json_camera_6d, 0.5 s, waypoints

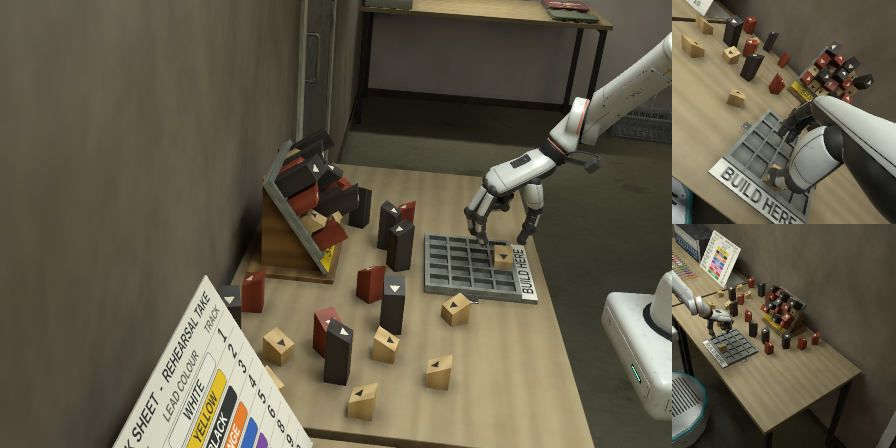R 357 26 1600, -7 90 44, -100 -4 -8, 65, tips 21 23 177, 34 110 178, 8 110 178, -14 58 90, -31 57 81. Base. Camera 814, 6 -90 -44
{"arm": {"position": [0.357, 0.026, 1.600], "rotation": [0.053, 0.439, -0.897, -0.996, -0.041, -0.079], "gripper": 0.065, "thumb": [0.021, 0.023, 0.177], "index": [0.034, 0.110, 0.178], "middle": [0.008, 0.110, 0.178], "ring": [-0.014, 0.058, 0.090], "little": [-0.031, 0.057, 0.081]}, "base": [0.000, 0.000, 0.000]}

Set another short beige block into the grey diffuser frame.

{"arm": {"position": [0.281, 0.089, 1.447], "rotation": [0.599, 0.377, -0.707, -0.799, 0.216, -0.561], "gripper": 0.065, "thumb": [0.021, 0.024, 0.177], "index": [0.034, 0.110, 0.178], "middle": [0.008, 0.110, 0.178], "ring": [-0.014, 0.058, 0.093], "little": [-0.030, 0.055, 0.084]}, "base": [0.000, 0.000, 0.000]}
